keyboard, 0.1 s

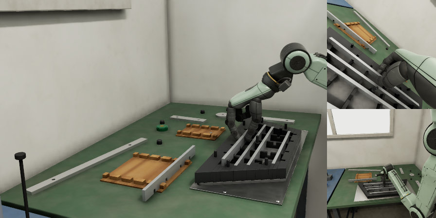R 221 359 1053, -3 100 3, -92 -4 39, 6, tips 19 43 149, 30 68 150, 8 68 150, -14 52 67. Base. Camera 417, -1 25 97, 100 4 0

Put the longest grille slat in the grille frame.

> z2 thumb 0 -3 -1 index 0 2 0 middle 0 2 -1
